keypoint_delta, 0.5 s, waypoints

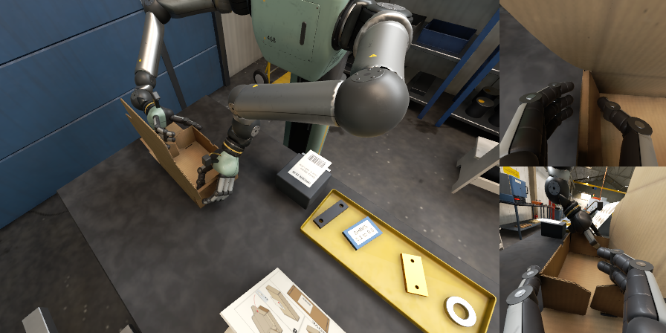R -261 546 516, 71 8 -70, -67 -25 -70, 90, tips 0 -77 144, 23 30 147, 0 31 147, -23 51 146. L -155 585 314, -54 67 -52, -69 0 72, 36, tips 0 32 145, 23 -22 147, 0 -22 147, -23 -22 146. Base. Camera 632, -4 82 57, 100 5 0

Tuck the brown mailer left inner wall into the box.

R500510501498494497502507502t500502501i500500500m500500500r500490500 L499502500504499495497499502t500495500i500500500m500500500r500500500 B500500500
